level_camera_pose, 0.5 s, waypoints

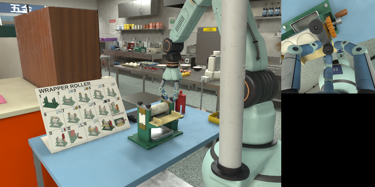R 154 302 1000, 1 100 0, 98 -1 -21, 31, tips 0 -24 146, 20 12 146, -19 14 146. Base. Camera 501, 0 27 96, 100 0 0
R538576500501600500598499479031t500500500i500500500m500500500 B500500500

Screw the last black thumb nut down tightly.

R538576500501600500598499479025t500504500i498498500m501497500
